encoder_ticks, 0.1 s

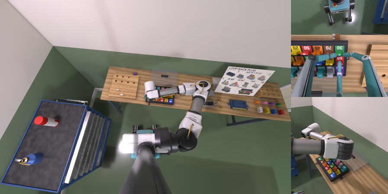R joints 79 35 -104 129 62 -82 46, 444 -49 79, 14 -2 -99, 61 79 7, 24, tips 0 -17 200, 17 10 200, -16 9 199. Torso joints 466. Base. Camera 34 -7 1109, 36 0 -93, -1 -100 0
2952,2451,866,3516,2758,1110,2566,24,0,-17,200,17,10,200,-16,9,199,466,0,0,2048

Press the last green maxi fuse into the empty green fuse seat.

2948,2450,864,3514,2753,1112,2566,17,0,-13,200,12,7,200,-12,7,199,466,0,0,2048
